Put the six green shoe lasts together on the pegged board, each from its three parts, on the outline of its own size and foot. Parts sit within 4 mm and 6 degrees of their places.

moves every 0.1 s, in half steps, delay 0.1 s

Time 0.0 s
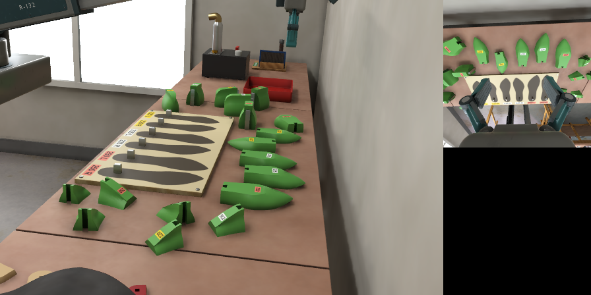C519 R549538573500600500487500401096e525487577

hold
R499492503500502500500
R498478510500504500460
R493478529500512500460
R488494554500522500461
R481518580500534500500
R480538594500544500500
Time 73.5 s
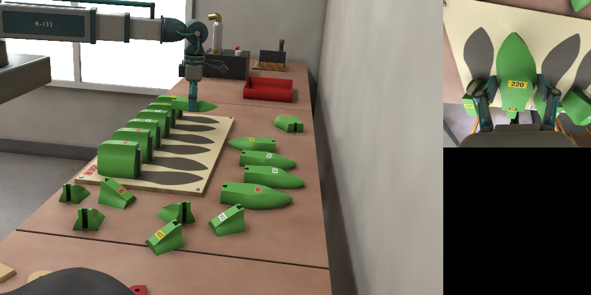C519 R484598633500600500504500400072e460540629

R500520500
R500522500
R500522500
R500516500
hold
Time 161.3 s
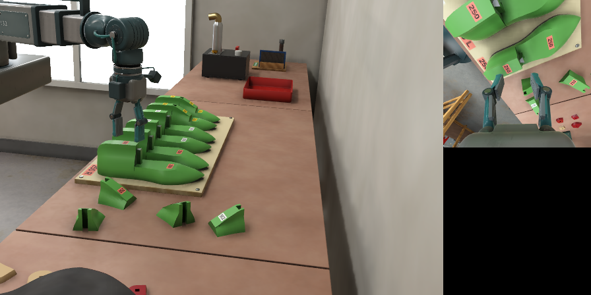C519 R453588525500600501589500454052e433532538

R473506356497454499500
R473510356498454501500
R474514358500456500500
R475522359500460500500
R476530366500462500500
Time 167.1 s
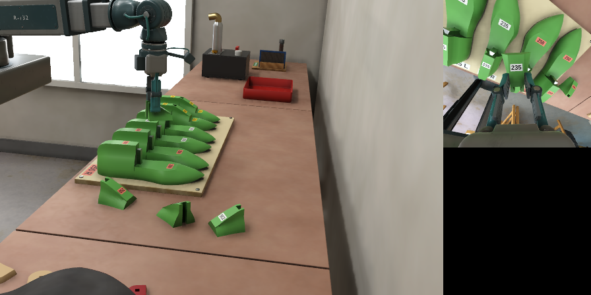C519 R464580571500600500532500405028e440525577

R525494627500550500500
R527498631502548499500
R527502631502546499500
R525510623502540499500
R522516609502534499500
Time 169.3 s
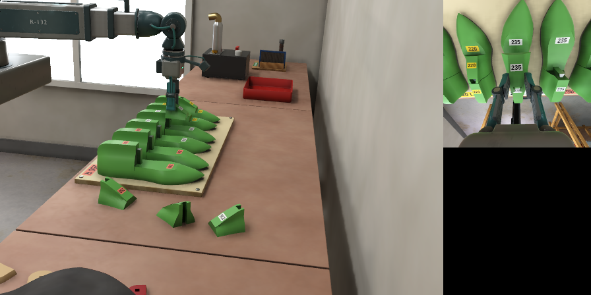C519 R471591609500600500487500401028e446534608

R502522499
R500522500
R500518500
hold
R500502500
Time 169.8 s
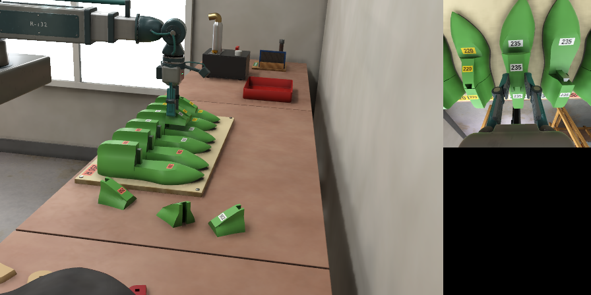C519 R471595609500600500487500401028e446538608

hold
hold
R500510500500502500500
R500520500
R500524500
R500522500
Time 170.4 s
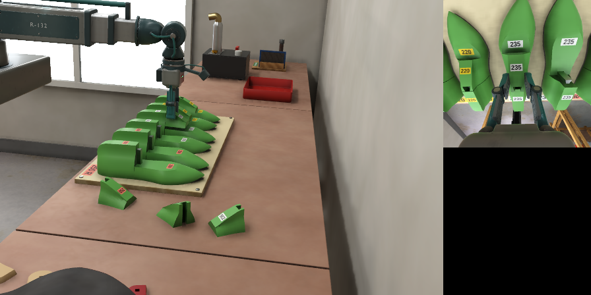C519 R471598609500600500486500401028e446539608

hold
R500506500500502500521
hold
hold
R500502500500500500500
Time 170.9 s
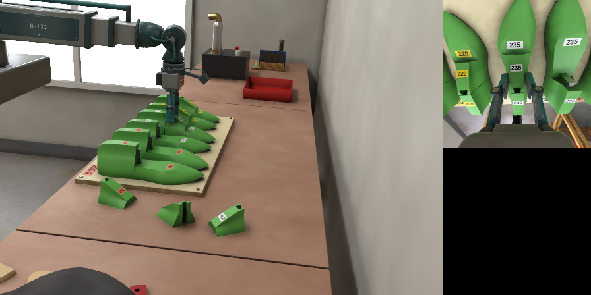C519 R471600609500600500486500401042e446542608

hold
hold
R500496500
R500480500
R500462500
R502442492500504500500
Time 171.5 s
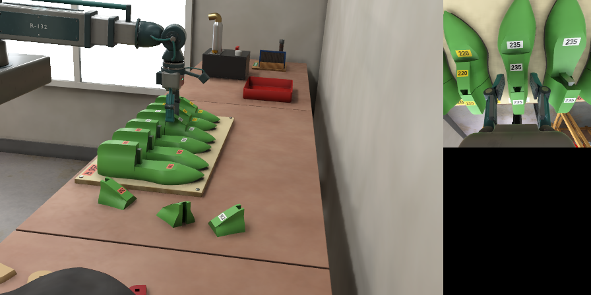C519 R471598609500600500486500401049e446541608

R508436480500510500503
R517444455500520500500
R524460430500532500500
R529476414500542500500
R530488407500546500500
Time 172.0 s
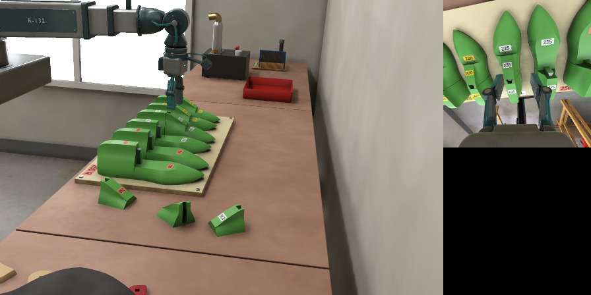C519 R475587599500600500470500405052e450531600

R531494409500548500500
R532498411500548500500
R531500413498548501500
R529502414498548501500
R527504418498548501500
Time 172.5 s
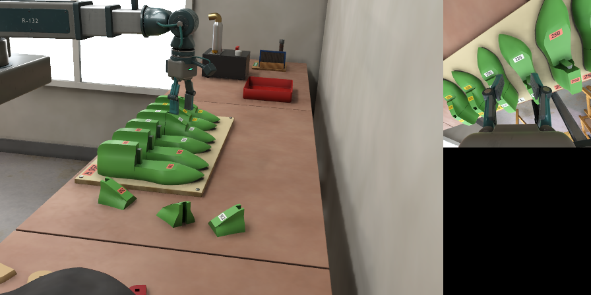C519 R480586582500600500442500418052e455530587

R527506420500548500500
R526506421500548500500
R527506422500548500500
R527506422500548500500
R528506424500548500500
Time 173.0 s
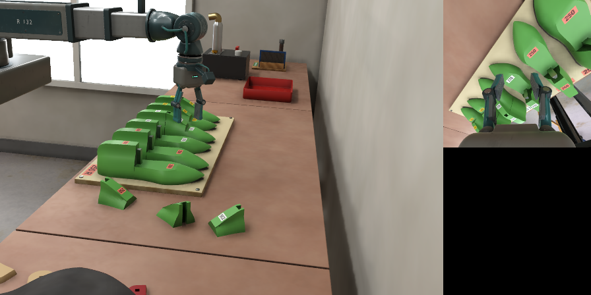C519 R486587564500600501416500446052e463531570

R526506425500548500500
R526504425498548501500
R526504425497548499500
R526504425497548499500
R526506425500548500500
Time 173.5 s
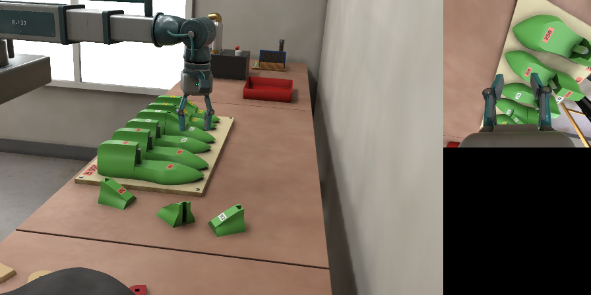C519 R492588548500600500402500478052e469532557

R524506426500548500500
R525506428500548500500
R524504426500548500500
R526504425500548500500
R526504425500548500500
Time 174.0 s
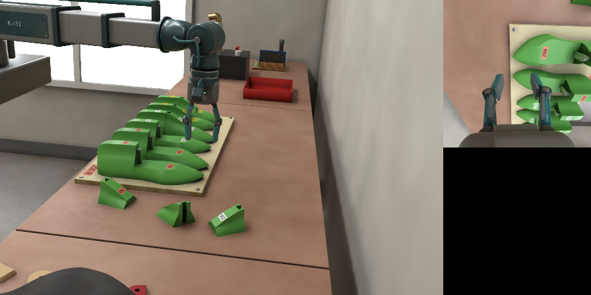C519 R497589534500600501400500510052e473533546

R526506425500548500500
R526506425498548501500
R527506422498548501500
R528506421498548501500
R527506420499548498500
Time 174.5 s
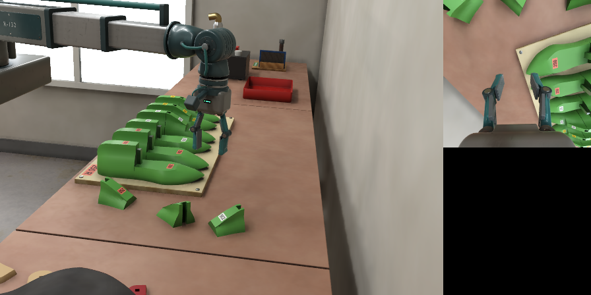C519 R503591517499600500411499546052e481534528

R527506420499548498500
R527508418499548498500
R528508417500548500500
R529512414500548500500
R530514412500548500500
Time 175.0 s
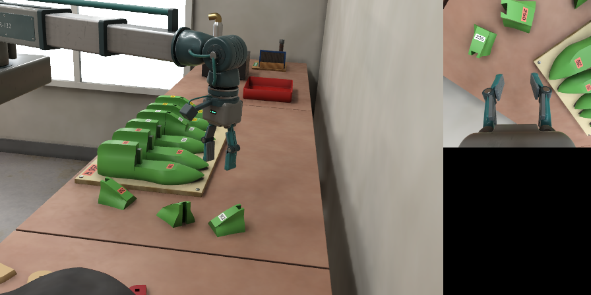C519 R508592500500600500433500574052e487535512

R532518411500548500500
R531522409500546500500
R528526417500540500500
R524530430500534500500
R517530450498524501500
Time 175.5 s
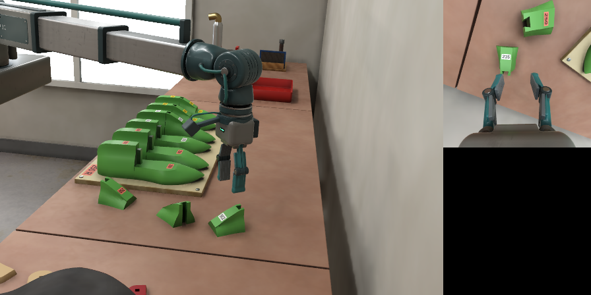C519 R514596483500600501457499590052e493538498

R511528469
R506522486
R502512495499502498500
R500506500
hold
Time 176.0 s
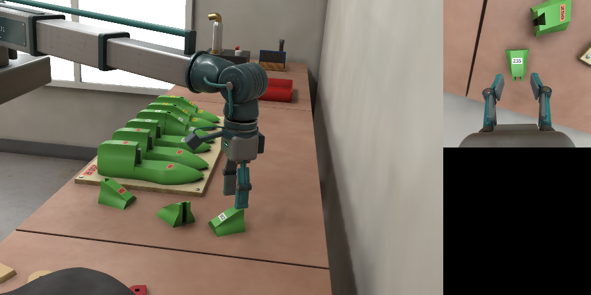C519 R516601478500600500465500594052e496543492

hold
hold
R501512502
R499526503
R499538503
R501540502
